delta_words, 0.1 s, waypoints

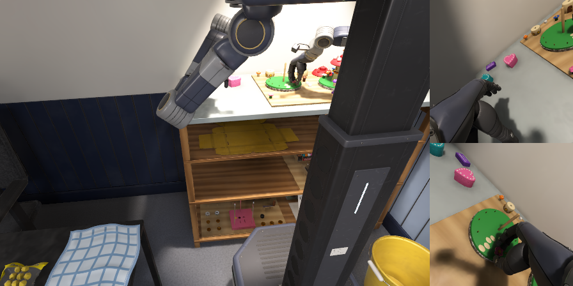R 355 392 1088, -1 100 0, -31 0 95, 17, tips 15 31 124, 24 63 125, 6 63 125, -10 43 56, -22 42 51. L 25 328 948, 0 100 0, 11 0 -99, 96, tips 15 12 123, 21 -106 124, 4 -106 125, -13 -107 122, -28 -104 102. Base. Camera 1303, -2 55 83, 100 3 0

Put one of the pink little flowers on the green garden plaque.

R right 0 tipaway 0 open 3t500498500i500502500m500502500r500499500l501499500 L right 0 tipaway 0 B500500500
